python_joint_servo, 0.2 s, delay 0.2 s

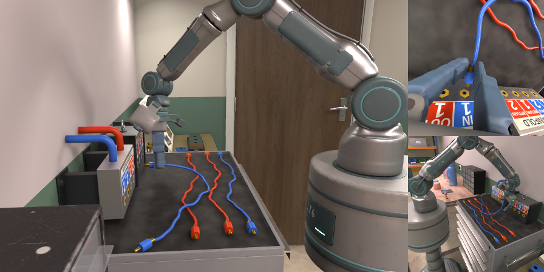R joints 28 44 90 16 52 -35, 575 -227 1017, 2 24 -97, 6 97 24, 17. Torso joints 305. Camera 567 707 1336, -14 -96 -24, -99 14 0
arm.servo_j([0.487, 0.775, 1.569, 0.283, 0.914, -0.611])
arm.gripper.move(0.017)
torso.move(0.305)

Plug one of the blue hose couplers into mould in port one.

arm.servo_j([0.479, 0.799, 1.515, 0.279, 0.946, -0.534])
arm.gripper.move(0.008)
